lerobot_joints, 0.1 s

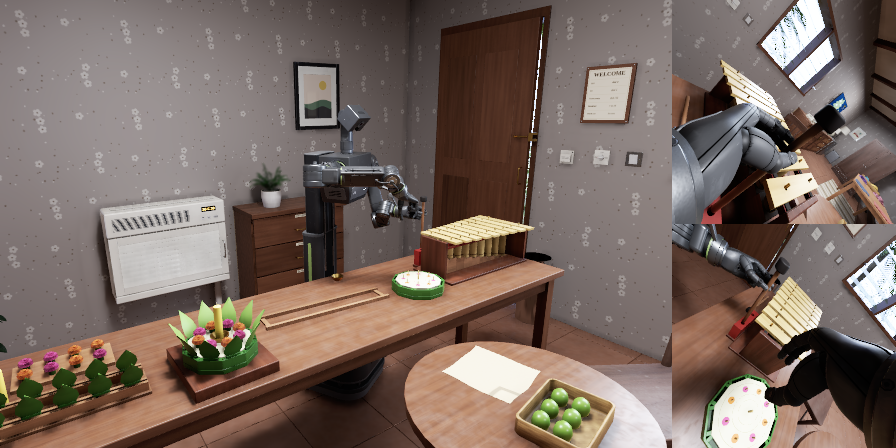R joints 121 76 -119 106 121 -58 -41, 471 -300 1073, 1 1 -100, 47 88 2, 42, tips 13 12 105, 20 67 105, 6 67 105, -8 34 55, -18 33 50. L joints 11 6 -59 119 -61 -68 149, 466 -58 1038, 78 -62 -1, -62 -78 2, 8, tips 13 -28 104, 20 -48 106, 5 -49 106, -8 -35 48, -18 -35 44. Torso joints 753. Base. Camera 1011 -1931 1488, -45 85 -25, 88 47 -1
{"right_j1.pos": 120.9, "right_j2.pos": 76.3, "right_j3.pos": -119.1, "right_j4.pos": 105.9, "right_j5.pos": 120.6, "right_j6.pos": -58.3, "right_j7.pos": -41.0, "right_grip.pos": 52, "right_thumb_x.pos": 12.7, "right_thumb_y.pos": 12.5, "right_thumb_z.pos": 104.6, "right_index_x.pos": 20.4, "right_index_y.pos": 66.7, "right_index_z.pos": 105.4, "right_middle_x.pos": 5.6, "right_middle_y.pos": 66.6, "right_middle_z.pos": 105.1, "right_ring_x.pos": -8.5, "right_ring_y.pos": 33.6, "right_ring_z.pos": 55.3, "right_little_x.pos": -17.9, "right_little_y.pos": 32.5, "right_little_z.pos": 50.0, "left_j1.pos": 11.5, "left_j2.pos": 5.9, "left_j3.pos": -58.6, "left_j4.pos": 118.6, "left_j5.pos": -61.1, "left_j6.pos": -67.6, "left_j7.pos": 148.8, "left_grip.pos": 10, "left_thumb_x.pos": 12.5, "left_thumb_y.pos": -28.2, "left_thumb_z.pos": 104.3, "left_index_x.pos": 19.8, "left_index_y.pos": -48.3, "left_index_z.pos": 105.9, "left_middle_x.pos": 5.0, "left_middle_y.pos": -48.7, "left_middle_z.pos": 105.5, "left_ring_x.pos": -8.3, "left_ring_y.pos": -35.2, "left_ring_z.pos": 48.1, "left_little_x.pos": -18.4, "left_little_y.pos": -34.8, "left_little_z.pos": 44.0, "t1.pos": 752.6, "forward.pos": 0.0, "left.pos": 0.0, "turn_left.pos": 0.0}

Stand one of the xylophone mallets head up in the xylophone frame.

{"right_j1.pos": 120.9, "right_j2.pos": 76.3, "right_j3.pos": -119.1, "right_j4.pos": 105.9, "right_j5.pos": 120.6, "right_j6.pos": -58.3, "right_j7.pos": -41.1, "right_grip.pos": 51, "right_thumb_x.pos": 12.7, "right_thumb_y.pos": 12.2, "right_thumb_z.pos": 104.6, "right_index_x.pos": 20.4, "right_index_y.pos": 66.8, "right_index_z.pos": 105.4, "right_middle_x.pos": 5.6, "right_middle_y.pos": 66.6, "right_middle_z.pos": 105.1, "right_ring_x.pos": -8.6, "right_ring_y.pos": 33.5, "right_ring_z.pos": 54.6, "right_little_x.pos": -17.3, "right_little_y.pos": 32.5, "right_little_z.pos": 49.3, "left_j1.pos": 11.4, "left_j2.pos": 6.1, "left_j3.pos": -58.6, "left_j4.pos": 118.4, "left_j5.pos": -61.1, "left_j6.pos": -67.4, "left_j7.pos": 149.1, "left_grip.pos": 0, "left_thumb_x.pos": 13.6, "left_thumb_y.pos": -36.2, "left_thumb_z.pos": 102.0, "left_index_x.pos": 18.9, "left_index_y.pos": -43.4, "left_index_z.pos": 104.4, "left_middle_x.pos": 5.4, "left_middle_y.pos": -44.5, "left_middle_z.pos": 103.2, "left_ring_x.pos": -8.3, "left_ring_y.pos": -34.9, "left_ring_z.pos": 48.4, "left_little_x.pos": -18.0, "left_little_y.pos": -34.4, "left_little_z.pos": 44.1, "t1.pos": 752.6, "forward.pos": 0.0, "left.pos": 0.1, "turn_left.pos": 0.0}
